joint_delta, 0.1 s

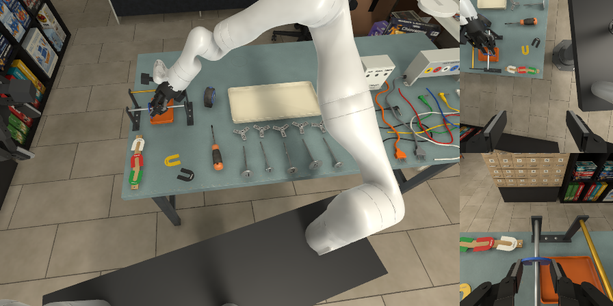R joints 2 57 -33 78 -19 30 77, 639 53 108, 13 65 -74, 98 -20 -1, 42. L joints 33 -4 25 97 -5 81 90, 378 259 385, 10 -13 -99, -99 12 -11, 85. Camera 8 -21 750, 48 -16 -86, -32 -95 0

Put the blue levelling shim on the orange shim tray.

R498470498498502520490490
